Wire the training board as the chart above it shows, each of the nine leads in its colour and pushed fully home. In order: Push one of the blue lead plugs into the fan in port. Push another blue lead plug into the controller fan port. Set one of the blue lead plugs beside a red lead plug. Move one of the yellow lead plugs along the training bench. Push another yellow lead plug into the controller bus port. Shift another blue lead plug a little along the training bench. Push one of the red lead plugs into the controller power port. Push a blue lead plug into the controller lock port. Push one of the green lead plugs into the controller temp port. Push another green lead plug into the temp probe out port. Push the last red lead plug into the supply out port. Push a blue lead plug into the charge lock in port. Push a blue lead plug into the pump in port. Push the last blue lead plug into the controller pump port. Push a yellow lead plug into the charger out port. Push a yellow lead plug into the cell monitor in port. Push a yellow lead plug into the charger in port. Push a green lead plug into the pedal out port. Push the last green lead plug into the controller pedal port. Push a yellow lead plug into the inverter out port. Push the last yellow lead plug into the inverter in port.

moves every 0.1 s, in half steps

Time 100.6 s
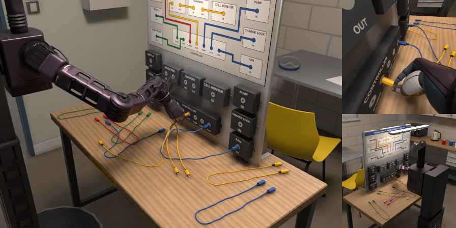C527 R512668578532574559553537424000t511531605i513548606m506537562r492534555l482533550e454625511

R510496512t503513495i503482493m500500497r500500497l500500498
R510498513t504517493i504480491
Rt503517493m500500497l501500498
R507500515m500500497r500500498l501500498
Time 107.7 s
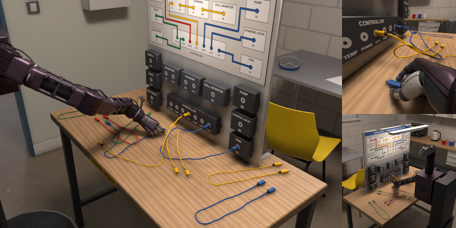C527 R488690585549577542565500424011t513523604i513556605m505537562r492534555l482533549e423629530

Rt499504500i500495500
Rt499504500i500495500
Rt499504500i500495500
Rt499505500i500494500
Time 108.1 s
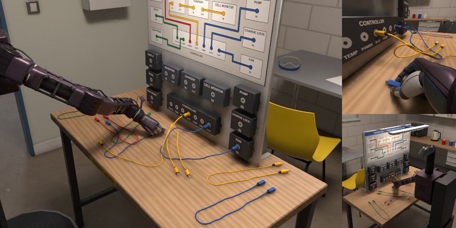C527 R488690585549577542565500424006t513526605i513552606m505537562r492534555l482533549e423629530

Rt499505500i500494500
Rt500506498i501494498
Rt501514495i503485494m500500498r500500498l501500499
Rt502523490i504478489m500500497l501500498
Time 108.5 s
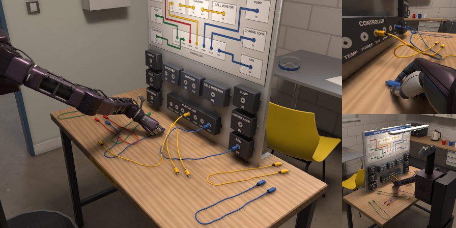C527 R488690585549577542565500424003t513527605i514549605m505537561r492534554l482533549e423629530

Rt502524489r500500497
Rt502525489i503478489m500500497l500500498
Rt501521492i502481491r500500498l500500498
R498498501t501513496i501487495m500500497r500500498
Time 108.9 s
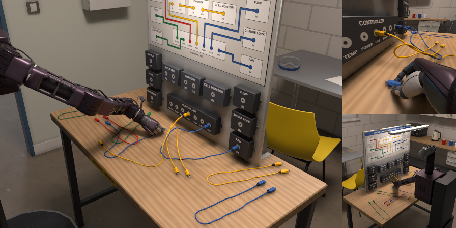C527 R488690585549577542565500424002t513528604i515549605m505537558r492534552l482533546e423629530

R498496501t500511497i500489496r500500498l500500498
R497490499m500500498r500500498
R496484499t501512496m500500498r500500498l500501498
R494478500500496500500t502513496i502490497m500500498r500500498
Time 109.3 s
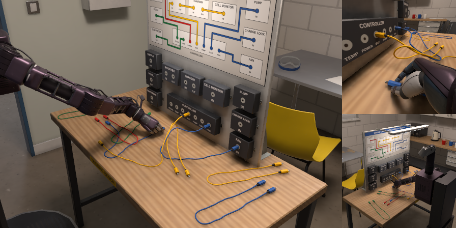C527 R487689584549577542565500424003t513527605i513549605m505537555r492534550l482534545e423628529

R487474506503488501500m500500498
R481474512504478505500
R473480521506466506500i501489496m500501498r499501499l500501499
R467486529506454506500
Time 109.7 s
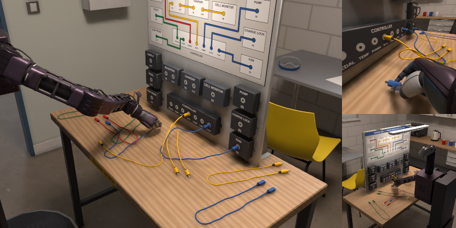C527 R483684588538577552577505437003t513528604i513549606m505538553r492534548l482535543e425626523

R458494534503446503500i502487495e510484459
R454502535499446498500t503515495i503485494r500501499
R454510535496448493500t503518493i503483493
R462518526497460490500t503520492i503481492r500501499
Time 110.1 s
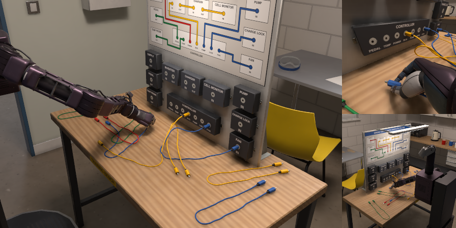C527 R476684594521577561593503464003t513528605i514549605m505538552r492535547l482535543e426624517

R474528517498474492500t502513496i502488496
R487528506t502511496i502489496
R495516504499496498500
hold
